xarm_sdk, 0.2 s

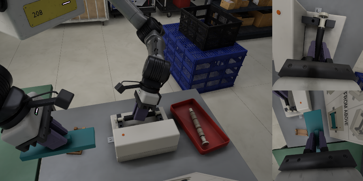R 432 -317 227, 30 30 -91, 71 -71 0, 13. L 478 -54 72, -9 -43 -90, -68 68 -26, 17. Base. Camera 713 -423 583, -41 62 -67, 84 55 -1
right.set_servo_cartesian([432.3, -317.2, 226.7, -179.9, -24.9, 45.0])
right.set_gripper_position(119)
left.set_servo_cartesian([477.6, -53.7, 71.7, -164.0, -20.9, -140.7])
left.set_gripper_position(150)
base.move(0.0, 0.0, 0.0)

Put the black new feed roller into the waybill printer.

right.set_servo_cartesian([432.4, -317.2, 227.1, -179.9, -24.9, 45.0])
right.set_gripper_position(3)
left.set_servo_cartesian([478.5, -53.7, 66.7, -164.0, -20.9, -140.7])
left.set_gripper_position(0)
